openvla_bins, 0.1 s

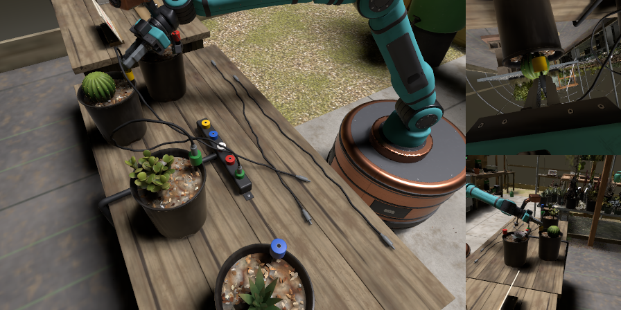R -294 -259 786, -65 76 -8, 70 55 -45, 12. Camera 685, -1 -63 -78

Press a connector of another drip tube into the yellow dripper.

128 130 130 129 129 127 1
